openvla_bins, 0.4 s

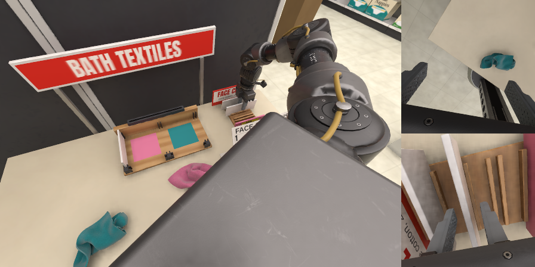R 223 -155 918, 0 58 82, 35 77 -54, 34. L -594 146 146, 0 57 82, 71 -58 41, 110. Base. Head -45 55. Camera 729, 0 -57 -82

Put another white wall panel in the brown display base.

128 129 129 128 128 128 79 128 128 128 128 128 128 255 128 128 128 128 128
